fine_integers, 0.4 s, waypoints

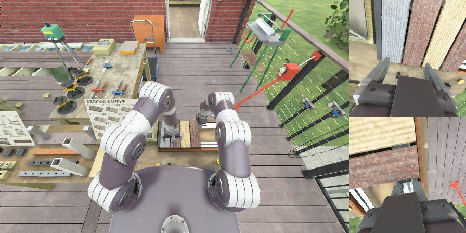R 531 -200 53, 1 0 -100, 100 1 1, 28. L 371 15 121, 0 0 -100, 0 -100 0, 94. Base. Head 0 55. Camera 12 -1 899, 58 0 -82, 0 -100 0
53087,-20029,5294,22107,22242,134,2780,37134,1529,12108,31374,39,75,9379,0,0,0,-2,9583

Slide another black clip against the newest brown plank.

53079,-20422,6240,22200,22179,-47,2780,36576,3171,12116,31379,39,47,9400,-17,6,-1,-13,9584
